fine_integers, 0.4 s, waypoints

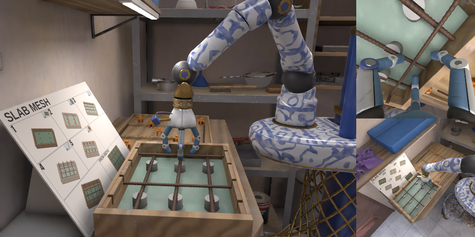R 482 219 51, 3 1 -100, 3 -100 -1, 65, tips 0 -34 142, 38 22 147, -38 20 147. Base. Camera 448 1049 390, 5 -96 -26, -100 -5 1
48235,21878,5084,-31276,-468,-534,6469,0,-3431,14156,3782,2156,14679,-3804,2045,14678,0,0,0

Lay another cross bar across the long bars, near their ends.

47416,20282,7979,-31420,-984,-452,8228,0,-5353,14566,3847,2179,14682,-3935,2385,14669,2,6,2
